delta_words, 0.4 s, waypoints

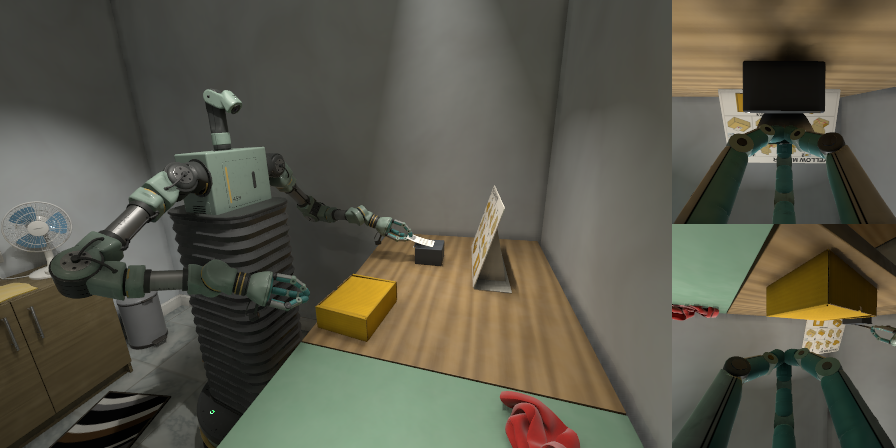R -119 416 756, 93 35 13, 6 -47 88, 0, tips 0 -7 146, 6 4 147, -7 4 147. L 287 458 1299, 85 37 -36, 16 47 87, 0, tips 0 7 146, 5 -3 146, -8 -4 147. Base. Camera 561, -2 28 96, 100 7 0

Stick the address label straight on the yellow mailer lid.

R right 0t500504498i496498497m505496497 L left 25 up 47 away 10 tipaway 0t500491496i488507492m513507492 B500500500
